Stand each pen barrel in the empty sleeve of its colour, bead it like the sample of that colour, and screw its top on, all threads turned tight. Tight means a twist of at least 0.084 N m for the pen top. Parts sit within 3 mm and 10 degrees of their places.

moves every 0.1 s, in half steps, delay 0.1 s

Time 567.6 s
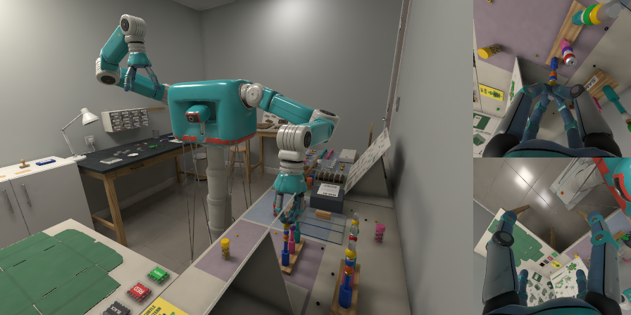C518 R407496478499600500585500448126t500427623i572500623m500572623r428500623e355476515 L529586379492599486576515563007t500510623i510500623m500489623r490500624e573535447

L500498502497530497500m500513493
L500498502495542495500r514500492
L500496502494552493500
L500496502494570489500
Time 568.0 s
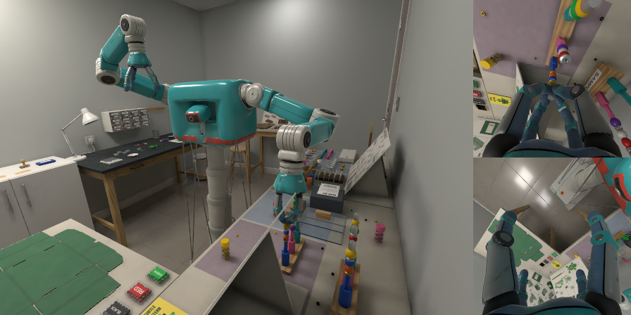C518 R407496478499600500585500448126t500427623i572500623m500572623r428500623e355476515 L529586380492599486588514546007t500510622i510500623m500489623r490500623e574534447

L502496500493586487500
L500496500491594488500
L500496502491594488500
L502496502491594488500
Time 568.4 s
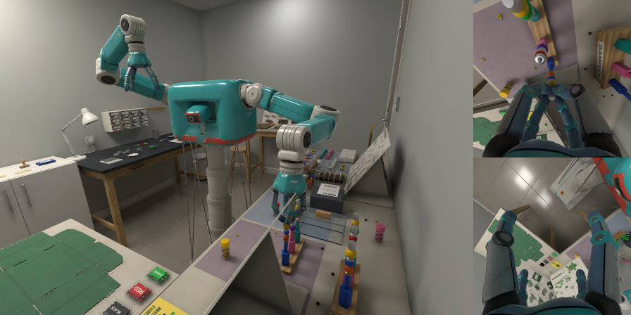C518 R407496478499600500585500448126t500427623i572500623m500572623r428500623e355476515 L529586379492599487599506486007t500510622i510500623m500489623r490500623e574531446

L500498502491596488500
L500496502491596486500
L500496502491596486500
L500496500491594488500
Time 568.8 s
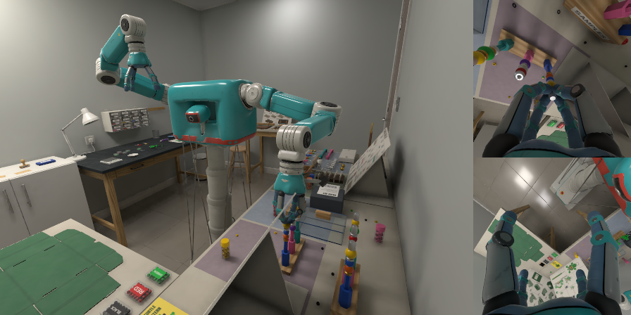C518 R407496478499600500585500448126t500427623i572500623m500572623r428500623e355476515 L529586380492599487564495423007t500510623i510500623m500490623r490500623e575528445

L500496502491594488500
L502496502491596488500
L502496502491592488500
L500496502492576490500
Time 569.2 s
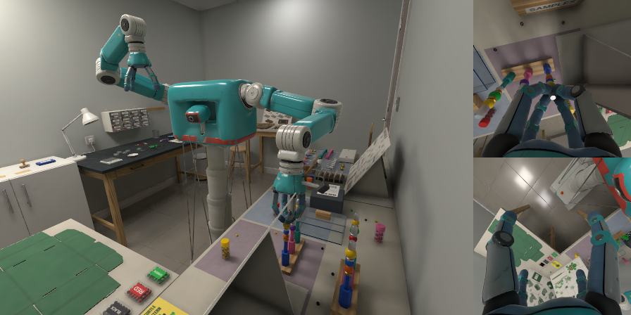C518 R407496478499600500585500448126t500427623i572500623m500572623r428500623e355476515 L529586380492599487496487401007t500510623i510500623m500490623r490500623e575525445

L500496502494558493500
L500496502497532497500
hold
hold
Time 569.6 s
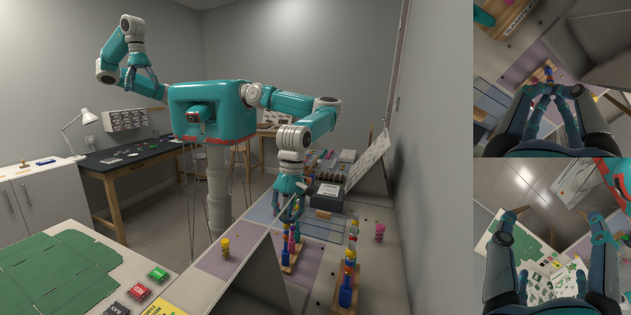C518 R407496478499600500585500448126t500427623i572500623m500572623r428500623e355476515 L529586380492599487454485413007t500510623i510500623m500490622r490500623e575524445

Lt500493496i491500495m500509495r511500494
Lt500498499i497500499m500503499r504500498
Lt500501500i501500500m500499500r499500500
Lt500502500i502500500m500498500r498500500
Lt500503500i503500500m500497500r497500500
Lt500504500i504500500m500496500r496500500
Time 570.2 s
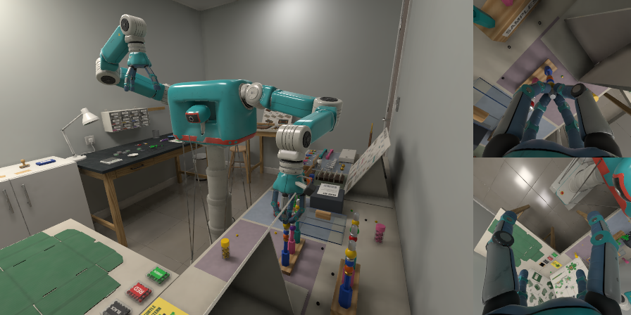C518 R407496478499600500585500448126t500427623i572500623m500572623r428500623e355476515 L529586380492599487453485413010t500512623i512500623m500488623r488500624e575524445

Lt500504500i504500500m500496501r495500500
hold
Li502500500m500498500
Lm500498500
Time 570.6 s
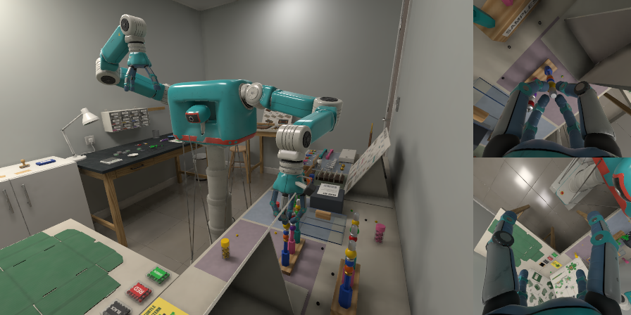C518 R407496478499600500585500448126t500427623i572500623m500572623r428500623e355476515 L529586380492599487453485413019t500517623i516500623m500485623r484500623e575524445

hold
L502498500500496500500
L502496500500488502500
L500496502501472504500e501510504
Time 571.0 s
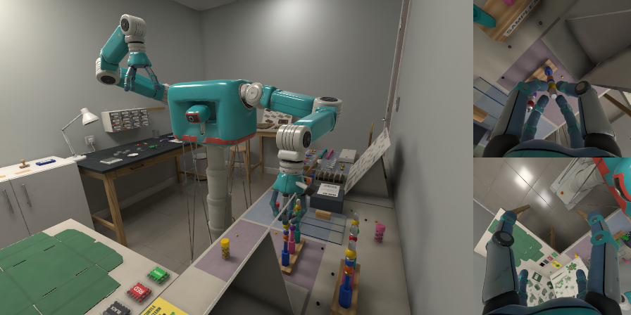C518 R407496478499600500585500448126t500427623i572500623m500572623r428500623e355476515 L529586379492599487456485412021t500517623i517500623m500483623r483500624e575524445

L500498502504452507500
L500498502506428511500
L500498502509410512500
L500498502509404512500
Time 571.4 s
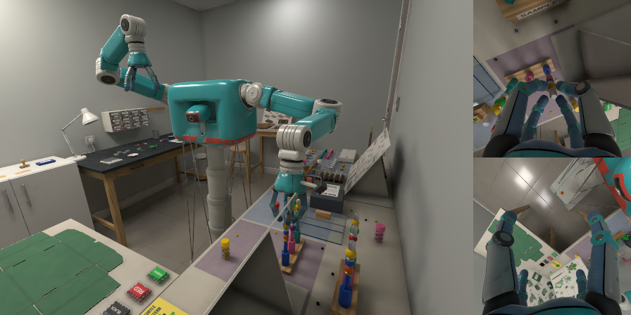C518 R407496478499600500585500448126t500427623i572500623m500572623r428500623e355475515 L529586379492599486499486401021t500517623i517500623m500483623r483500624e575526445

L500498500509402514500
L500498502509402514500
L500498502509402514500
L500496502509400514500
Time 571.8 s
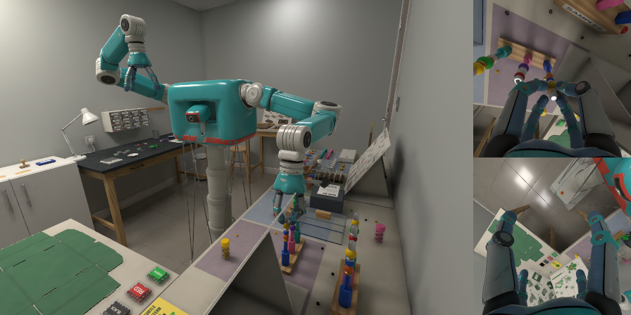C518 R407496478499600500585500448126t500427623i572500623m500572623r428500623e355475515 L529586380492599487568496426021t500517623i517500623m500483623r483500624e575528446

L500498502509400512500
L500498502509402512500e494520501
L500498502509402514500
L502498502509400514500
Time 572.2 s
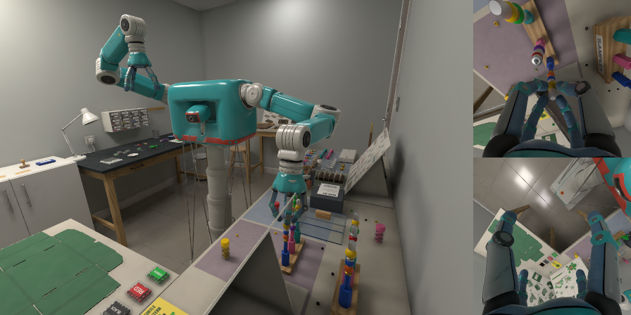C518 R407496478499600500585500448126t500427623i572500623m500572623r428500623e355475515 L529586380492599486600507493021t500517623i517500623m500483623r483500624e574531446

L502496500509404512500
L500498500506420511500
L500498500504442509500
L500496502503468505500
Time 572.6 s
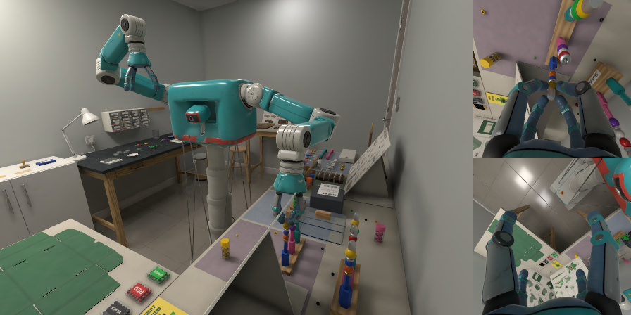C518 R407496478499600500585500448126t500427623i572500623m500572623r428500623e355475515 L529586379492599486582514556021t500517623i517500623m500483623r483500624e573534447

hold
hold
L500498502
Lt500496500i496500500m500504500r505500500
Lt500495500i495500500m500505500r506500500
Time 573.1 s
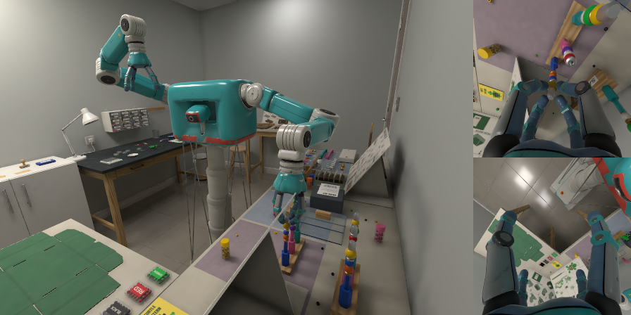C518 R407496478499600500585500448126t500427623i572500623m500572623r428500623e355475515 L529586380492599486576515563021t500517623i517500623m500483623r483500624e573534447

Lt500495500i495500500m500505500r506500500
Lt500495500i494500500m500506500r506500500
Lt500495500i494500500m500506500r506500500
Lt500495500i496500499m500501499r502500499
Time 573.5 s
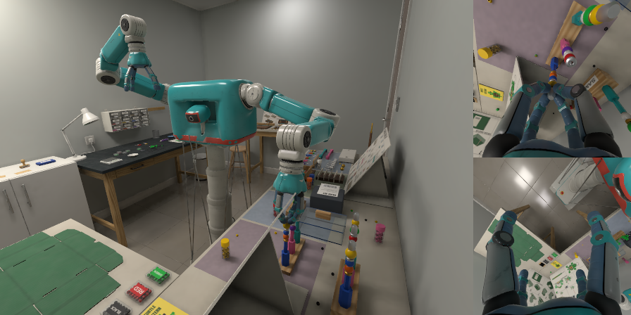C518 R407496478499600500585500448126t500427623i572500623m500572623r428500623e355475515 L529586380492599486576515563011t500511623i512500624m500487624r488500624e573534447

Lt500498498i495500497m500506497r506500496
Lt500495496i490500494m500511494r512500493
Lt500492494i486500491m500516491r516500491
Lt500491495i486500492
L500498502500502500500
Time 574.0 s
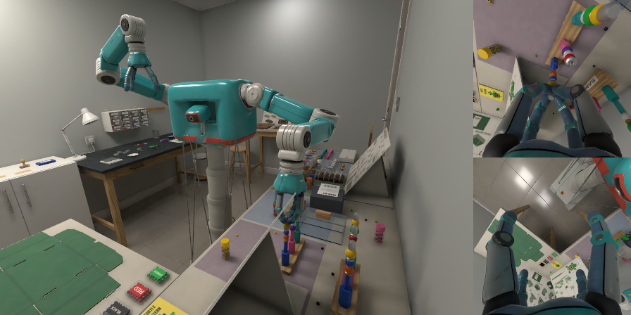C518 R407496478499600500585500448126t500427623i572500623m500572623r428500623e355475515 L529586380492599487576515563007t500509622i510500623m500489623r490500624e573534447

L500498502498514498500
L500498502497530497500
L500498502497542495500
L500498500494552493500
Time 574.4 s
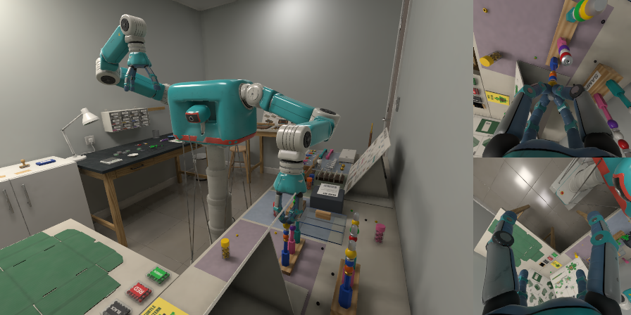C518 R407496478499600500585500448126t500427623i572500623m500572623r428500623e355475515 L529586380492599487586514550007t500509622i510500623m500489623r490500624e574534447

L502498500494570489500
L502498502491586488500
L500498502491594488500
L500498502491594488500
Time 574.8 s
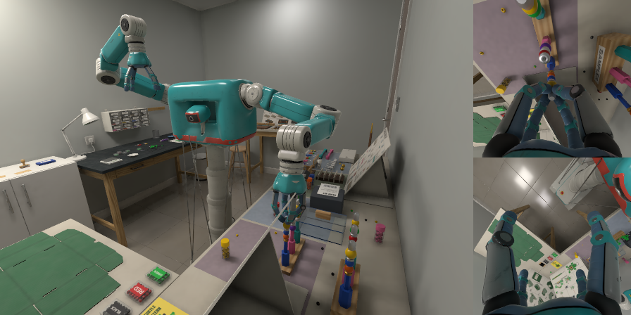C518 R407496478499600500585500448126t500427623i572500623m500572623r428500623e355475515 L529586380492599486600508495007t500509623i510500623m500489623r490500624e574531446

L502496500491594488500
L500498502491596486500
L500498502491596486500
L500496502491594488500
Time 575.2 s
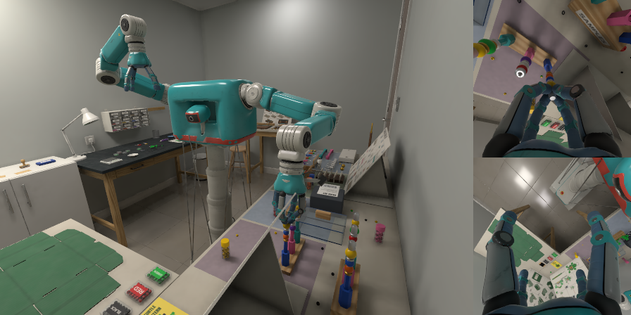C518 R407496478499600500585500448126t500427623i572500623m500572623r428500623e355475515 L529586379492599487577498436007t500510623i510500623m500489623r490500624e575528446

L502498502491594488500m500513493
L502498502491596486500e500496498
L502496502491596486500
L500498502491592488500
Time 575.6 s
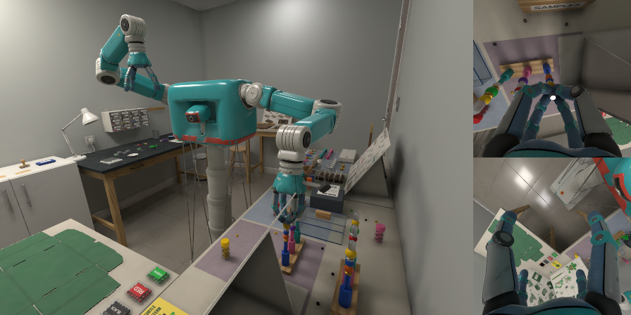C518 R407496478499600500585500448126t500427623i572500623m500572623r428500623e355475515 L529586379492599487505487401007t500510623i510500623m500490623r490500624e575526445

L500498502492576490500
L501496504494558493500
L503496503497532497500
L502498502m499512494
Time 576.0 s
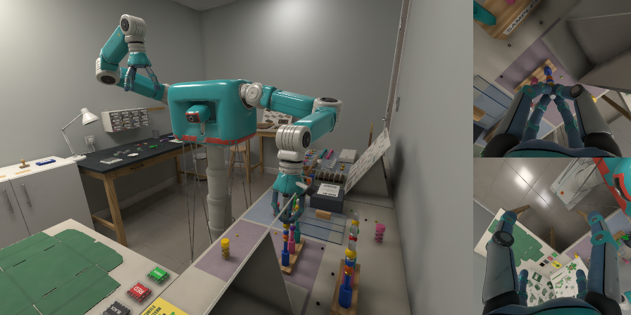C518 R407496478499600500585500448126t500427623i572500623m500572623r428500623e355475515 L529586379492599487455485412007t500510623i510500623m500490623r490500624e575524445

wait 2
Lt500495497i493500496m500506497r508500496
Lt500499500i499500500m500501500r501500500
L502496502t500501500i501500500m500499500r499500500
Lt500503500i502500500m500497500r497500500
Lt500503499i504500499m500496499r496500499
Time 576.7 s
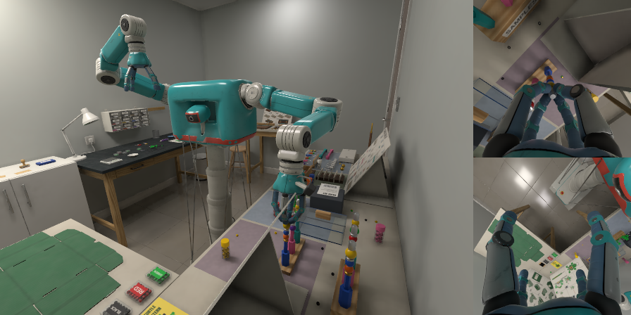C518 R407496478499600500585500448126t500427623i572500623m500572623r428500623e355475515 L529586379492599487453485413009t500512624i511500624m500489623r488500624e575524445

Lt500505499i505500499m500494500r494500499
Li505500500m500496501
Lt500502500m500497501r497500500
L500496502500498500500r499500500
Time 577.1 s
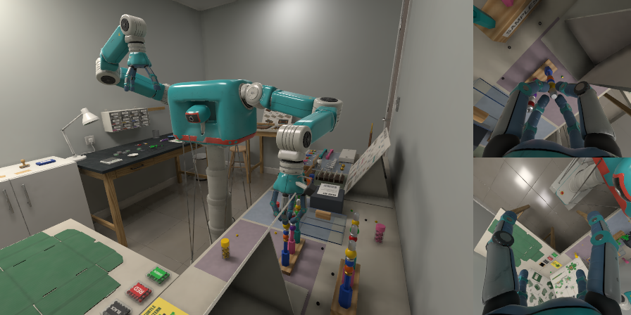C518 R407496478499600500585500448126t500427623i572500623m500572623r428500623e355476515 L529586379492599487454485413018t500516623i515500623m500485622r484500623e575524445

L500496502500494500500
L500498502501482504500
L500498500503464505500
L500498500506442507500
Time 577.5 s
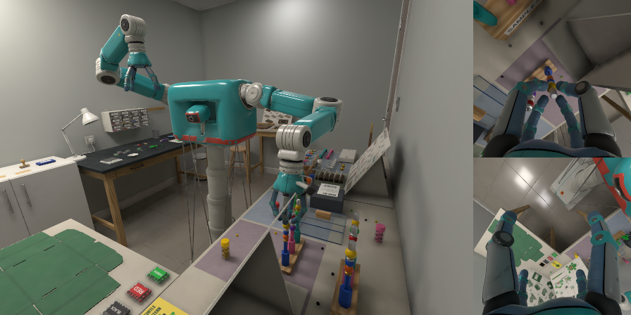C518 R407496478499600500585500448126t500427623i572500623m500572623r428500623e355475515 L529586380492599486460484410021t500517623i517500623m500483623r483500623e575524445

L500498502506422511500
L500498502509412512500
L500496502509408514500e498514502
L500496502507406515500
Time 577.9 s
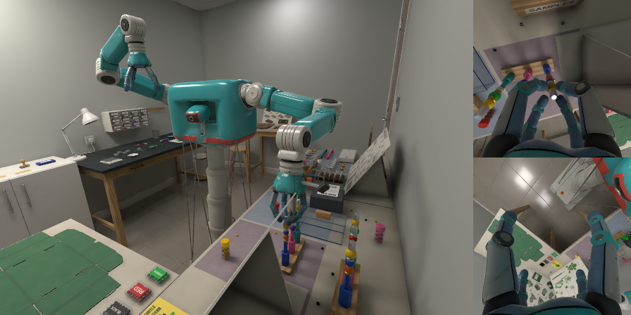C518 R407496478499600500585500448126t500427623i572500623m500572623r428500623e355475515 L529586380492599487514488402021t500517623i517500623m500483623r483500623e575526445

L500498502509406512500
L500498502509406512500
L500498500509406512500
L500498502509406512500
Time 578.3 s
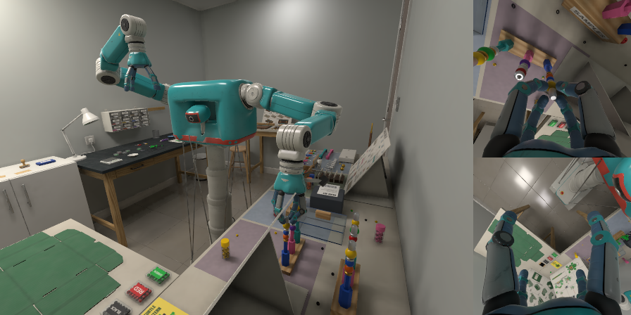C518 R407496478499600500585500448126t500427623i572500623m500572623r428500623e355476515 L529586380492599486576497435021t500517623i517500623m500483623r483500623e575528446

L502498502509406512500e497518505
L502498502509408512500
L500498502509408512500
L500496500507416513500
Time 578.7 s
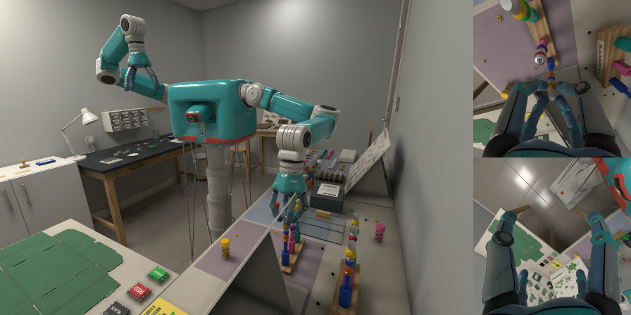C518 R407496478499600500585500448126t500427623i572500623m500572623r428500623e355475515 L529586380492599487600508501021t500517623i517500623m500483623r483500623e574531446

L500496500504432511500
L500498502503456505500
L500498502502482502500
hold
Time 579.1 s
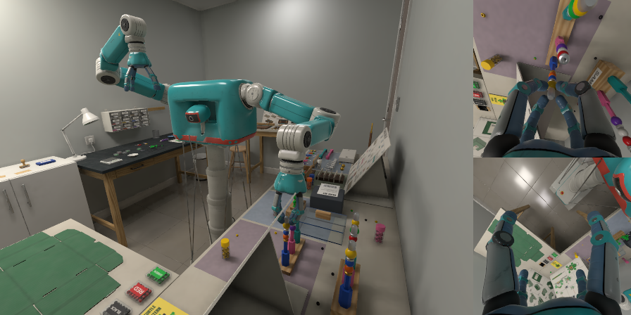C518 R407496478499600500585500448126t500427623i572500623m500572623r428500623e355475515 L529586380492599486585514550021t500517623i517500623m500483623r483500623e574533447

hold
Lt500496500i496500500m500504500r504500500
Lt500495500i495500500m500505500r505500500
Lt500495500i495500500m500505500r505500500
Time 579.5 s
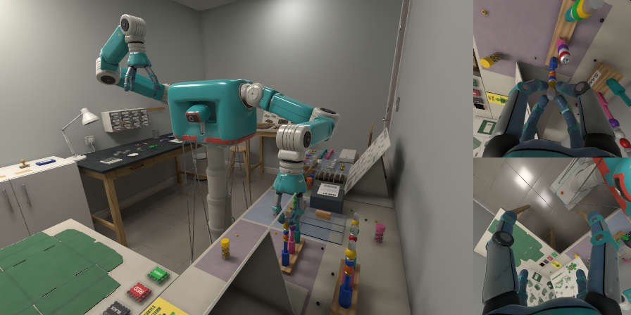C518 R407496478499600500585500448126t500427623i572500623m500572623r428500623e355475515 L529586379492599487585514552017t500515623i516500623m500484623r484500623e573534447

Lt500495500i495500500m500506500r505500500
Lt500495500i495500500m500506500r505500500
Li495500500m500501499r505500500
Lt500496497i493500496m500509495r507500496
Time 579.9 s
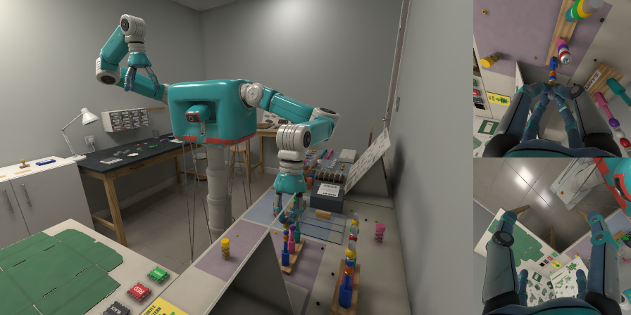C518 R407496478499600500585500448126t500427623i572500623m500572623r428500623e355475515 L529586379492599487585514552009t500510624i511500624m500488625r488500624e573533447

Lt500488492i482500488m500521487r519500488
Lt500481486i472500478m500530478r528500478
Lt500480486i471500477m500532475r529500476
L500496502500502500500i472500478r529500477
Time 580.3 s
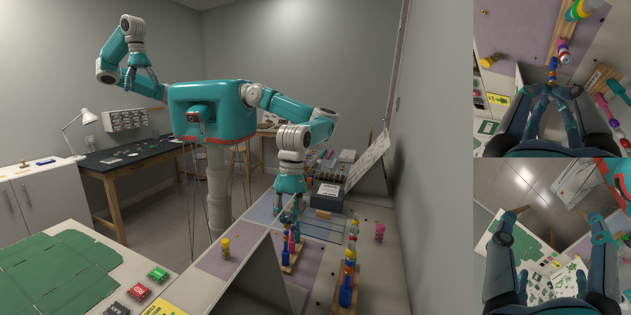C518 R407496478499600500585500448126t500427623i572500623m500572623r428500623e355475515 L529586379492599487585514551006t500508622i509500622m500489623r490500623e573534447

L500498502498514498500i473500479
L502498502497530497500
L502498502497540495500t500482488
L500498502494546493500
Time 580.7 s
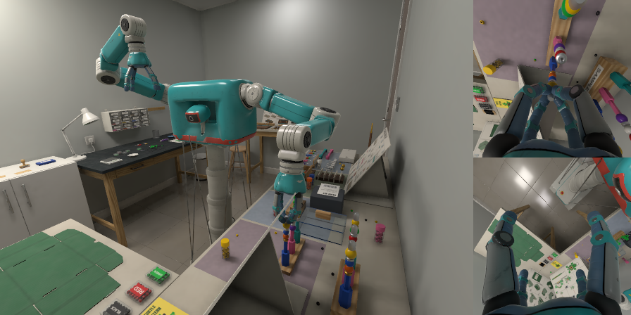C518 R407496478499600500585500448126t500427623i572500623m500572623r428500623e355475515 L529586380492599487592513538005t500508622i509500622m500489623r490500623e574533447

L500498502494560491500
L500498502494574489500
L500498502494580489500
L502496502492580490500i474499480r529499477
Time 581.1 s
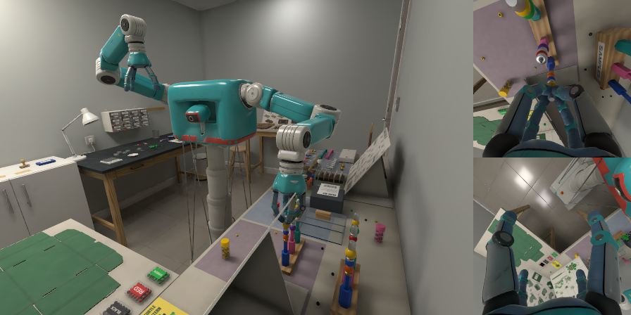C518 R407496478499600500585500448126t500427623i572500623m500572623r428500623e355475515 L529586380492599487599506489005t500508622i508500622m500489623r490500623e574531446

L502498502494568491500
L500498502494550493500
L499496504497528495500i474499481r530499477
L499498506500512498500
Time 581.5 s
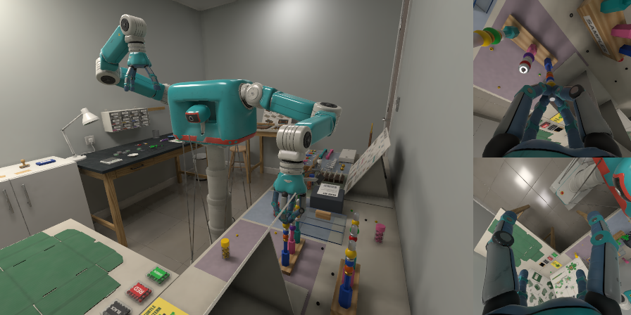C518 R407496478499600500585500448126t500427623i572500623m500572623r428500623e355475515 L529586379492599487586500449005t500508622i508500622m500489623r490500623e575529446

L499498506497522497500i474499481m499532475r530499476
L499496506495540495500i475499481m499531476r530499476
L499498504494550493500i475499481m499531476r530499476
L499498504496552493500i475499481m499531476r530499476
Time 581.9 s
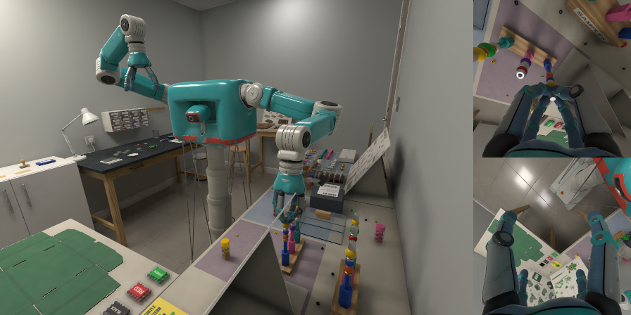C518 R407496478499600500585500448126t500427623i572500623m500572623r428500623e355475515 L529586380492599486570496429005t500508622i508500622m500490623r489500623e575528446

L499496506496552493500i475499482m499531477r530499476
L499498506496552493500i475499482m499531477r530499476
L501498506494554493500i475498482m499530477r531499476
L501496506494552493500i475498482m499530477r531499476e502500502
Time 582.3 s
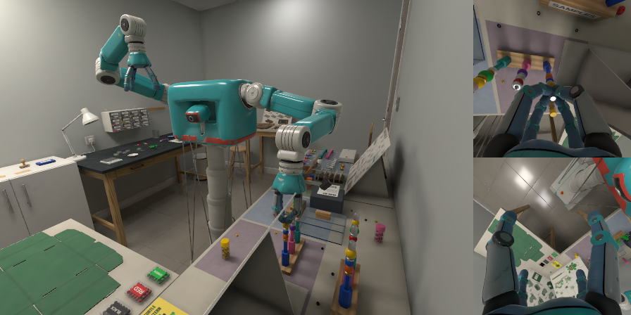C518 R407496478499600500585500448126t500427623i572500623m500572623r428500623e355475515 L529586380492599487541491409005t500509622i508500622m500490623r489500623e575526445

L501498506496552493500t499481486i475498481m498530476r531499475
L501498506496552493500i475498481m498530477r531499475
L501498506494552493500t499480486i475498481m498529477r531499475
L501498506494552493500t499480486i475499482m498529479r531499475
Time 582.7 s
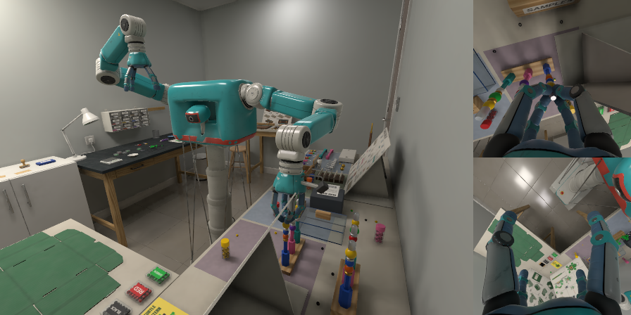C518 R407496478500600500585500448126t500427623i572500623m500572623r428500623e355476515 L529586380492599486497486401005t500510623i509500622m500491622r490500623e575526445

L501498506496552493500i474499481m498528478r530499475
L501496506496548493500t499479485i474499481m498528479r530499476
L503496505497530497500t499479485i473499480m498528479r529499476
Lt499479485i473499480m498528479r529499476
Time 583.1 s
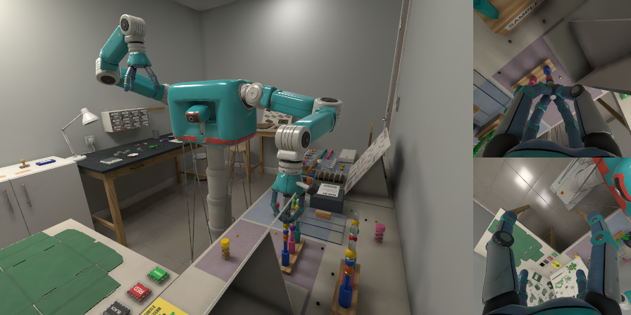C518 R407496478500600500585500448126t500427623i572500623m500572623r428500623e355476515 L529586380492599486462484409005t500510623i509500622m500491622r490500622e575524445

L503498505500502500500t499479485i473499480m498528479r529499476
Lt499479485i473499480m498528480r529499477
Lt499483490i479499486m498522486r523499484
L503496503t500494497i492500496m499508496r509500495
Lt500501500i501500500m500499500r499500500
L504496501500494500500t500502500i502500500m500498500r498500500
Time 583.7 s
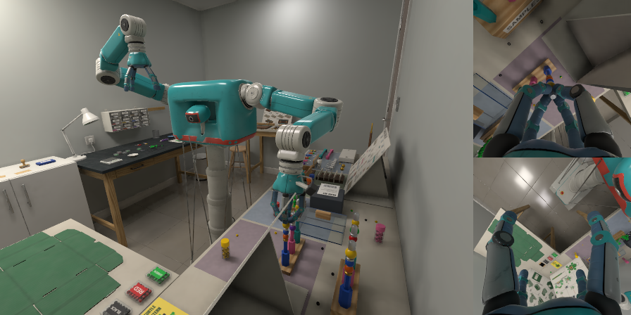C518 R407496478500600500585500448126t500427623i572500623m500572623r428500623e355476515 L529586380492599487459484410007t500511624i510500623m500490622r490500623e575524445

L504498499500488502500t500502499i503500499m500497499r497500499
L502498500503472503500t500503499i504500500m500496500r497500500
L500496500505454505500t500504499i505500500m500495500r495500500
L500496500506434509500m500496501r497500501
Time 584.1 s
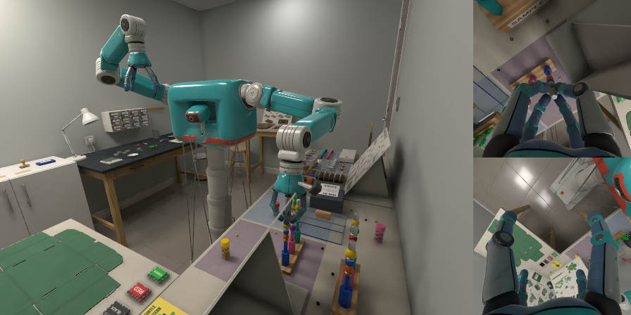C518 R407496478499600500585500448126t500427623i572500623m500572623r428500623e355476515 L529586380492599487474485404014t500515623i514500622m500487622r486500623e575525445

L500498502507418513500t500502500m500497501
L500498502507410513500
L500496502509408512500i501500501e496516501
L500498502509410512500
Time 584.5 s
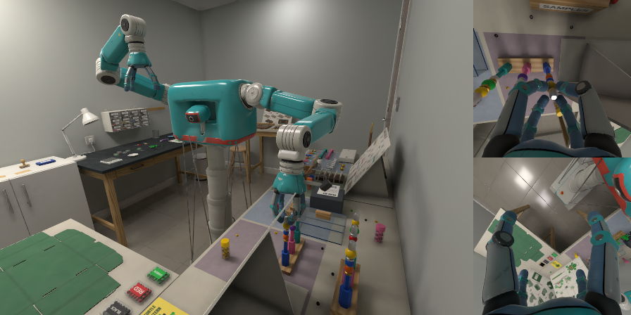C518 R407496478499600500585500448126t500427623i572500623m500572623r428500623e355476515 L529586380492599486537490407020t500517623i517500623m500484623r483500623e575526445

L502498500507410513500
L500496500507408513500
L500498502509408512500
L500498502509410512500
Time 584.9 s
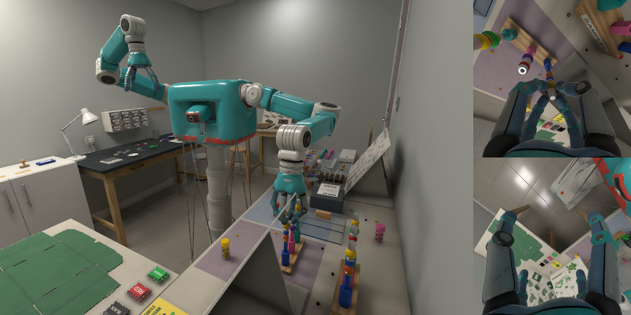C518 R407496478499600500585500448126t500427623i572500623m500572623r428500623e355476515 L529586379492599486588500453020t500517623i517500623m500483623r483500623e575529446

L500498502509410512500
L500498502509410512500
L502498502507412513500
L502496502506426511500
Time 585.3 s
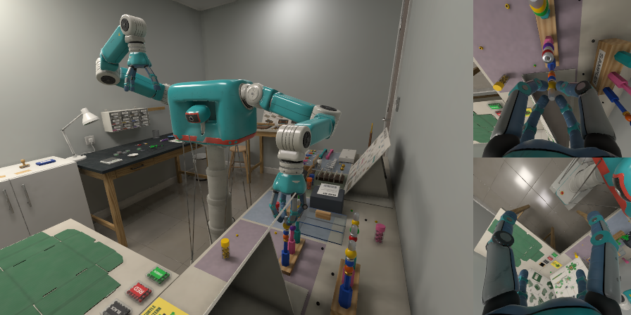C518 R407496478499600500585500448126t500427623i572500623m500572623r428500623e355476515 L529586379492599487598510520020t500517623i517500624m500483623r483500623e574531446

L500496502506444509500e497514503
L500496500503470503500
hold
hold
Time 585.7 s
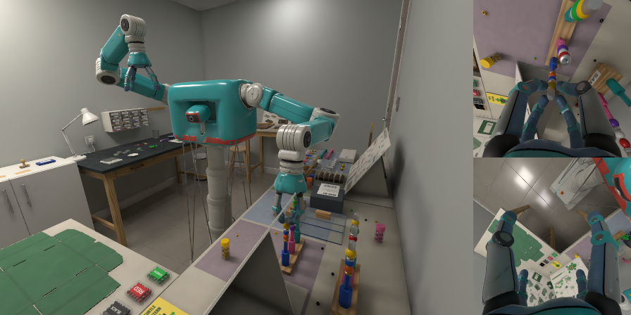C518 R407496478499600500585500448126t500427623i572500623m500572623r428500623e355476515 L529586379492599487584513552020t500517623i517500624m500483623r483500623e574534447

hold
Lt500496501i494500500m500504501r505500500
Lm500504501
Lt500495500i494500500m500505500r506500500
L500498502t500494499i494500499m500507499r506500499
Lt500494499i494500499m500505499r506500499
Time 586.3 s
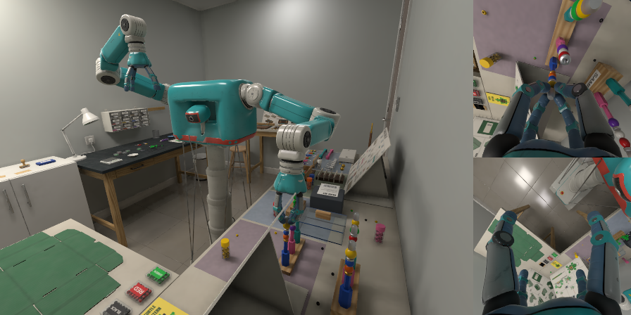C518 R407496478499600500585500448126t500427623i572500623m500572623r428500623e355476515 L529586379492599487585513551015t500514624i513500624m500486624r487500624e573533447

L500498502t500495500i499500499m500501499r501500499
Lt500496498i491500496m500510495r508500496
Lt500489492i480500487m500522486r520500487
Lt500481486i470500478m500532477r530500478
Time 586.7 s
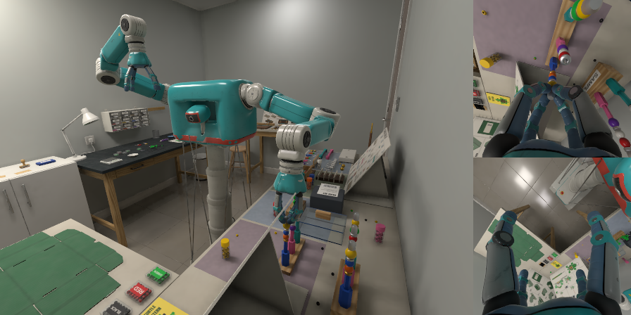C518 R407496478499600500585500448126t500427623i572500623m500572623r428500623e355476515 L529586380492599487585513551008t500509623i510500624m500488624r489500623e573533447

Lt500480486i470500476m500533475r531500476
Lt500482487i471500477r531500476
Li472500478
hold
Lm500532475
L500498502
L499498504
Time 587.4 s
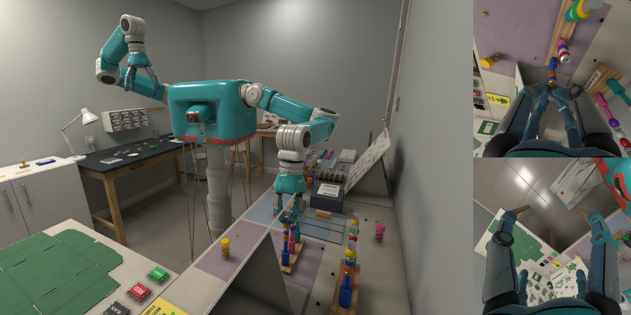C518 R407496478499600500585500448126t500427623i572500623m500572623r428500623e355476515 L529586380492599487585513551005t500507621i508500622m500489623r490500623e573534447

L499498506498512498500
L501498504497534497500
L501498504497548495500
L500498502494554493500t500483488i472499479m499532475r531499476
